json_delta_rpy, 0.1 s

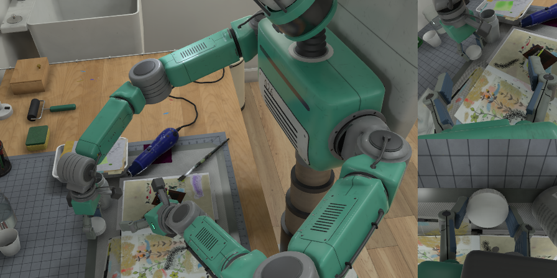R 621 -67 785, 0 0 -100, -39 -92 0, 57. L 492 48 917, 41 -77 -49, -88 -48 0, 105. Base. Camera 530 908 1851, -19 -74 -65, -95 29 -5

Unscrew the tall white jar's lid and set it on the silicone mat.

{"right": {"position": {"x": -0.2, "y": -0.3, "z": -4.8}, "grip": 0.41}}
